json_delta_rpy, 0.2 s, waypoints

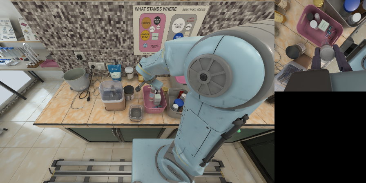R 445 88 1130, 29 -28 -91, -69 -73 0, 31. Base. Head 0 49. Camera 18 185 1558, 66 0 -75, 0 -100 0

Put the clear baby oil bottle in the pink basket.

{"arm": {"position": {"x": 0.2, "y": 0.1, "z": 0.6}, "rotation": {"roll": 0.0, "pitch": 0.0, "yaw": 0.1}, "grip": 0.00}}
